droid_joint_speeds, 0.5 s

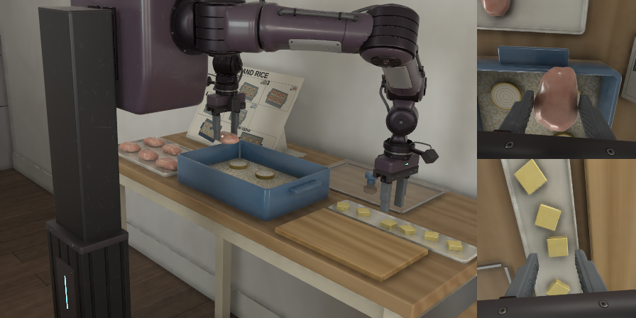R joints 92 62 -118 89 -63 2 31, 471 -394 62, 0 0 -100, -100 8 0, 44. L joints 96 38 -111 110 -72 -1 68, 425 143 123, 0 1 -100, 100 -5 0, 55. Torso joints 856. Base. Camera -621 -1003 560, 66 68 -31, 73 -69 2

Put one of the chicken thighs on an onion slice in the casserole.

[0.00, 0.00, 0.00, 0.00, 0.00, 0.00, 0.00, 0.60, -0.01, -0.75, 0.04, -0.42, 0.04, 0.16, 0.39, 0.55, 0.000, 0.000, 0.000, 0.000]
